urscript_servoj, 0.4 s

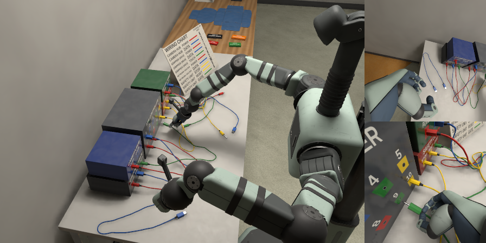R joints 97 27 40 70 34 7 70, 658 -275 843, 59 45 -67, 2 -84 -54, 0, tips 13 31 91, 16 43 92, 5 37 53, -8 36 47. L joints 150 63 43 91 67 -42 1, 477 316 1151, -11 -84 -53, -64 -35 69, 15, tips 14 -20 90, 14 -58 92, 5 -36 63, -8 -34 55. Torso joints 762. Base. Camera 314 839 1867, 18 -74 -65, -97 -23 -1
servoj([1.7000, 0.4707, 0.6967, 1.2201, 0.6019, 0.1205, 1.2265]) # right
rq_move(255) # right
set_thumb([0.013, 0.031, 0.091]) # right
set_index([0.016, 0.043, 0.092]) # right
set_middle([0.005, 0.037, 0.053]) # right
set_ring([-0.008, 0.036, 0.047]) # right
servoj([2.6263, 1.1061, 0.7485, 1.5876, 1.1632, -0.7338, 0.0180]) # left
rq_move(209) # left
set_thumb([0.014, -0.020, 0.090]) # left
set_index([0.014, -0.058, 0.092]) # left
set_middle([0.005, -0.036, 0.063]) # left
set_ring([-0.008, -0.034, 0.055]) # left
set_torso([0.762])
set_base([0.000, 0.000, 0.0000])

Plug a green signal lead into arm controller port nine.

servoj([1.6487, 0.3832, 0.6812, 1.0071, 0.6585, -0.1022, 1.1618]) # right
rq_move(254) # right
set_thumb([0.016, 0.041, 0.086]) # right
set_index([0.018, 0.034, 0.086]) # right
set_middle([0.005, 0.038, 0.054]) # right
rq_move(210) # left
set_ring([-0.009, -0.034, 0.055]) # left
set_base([0.000, 0.000, -0.0002])
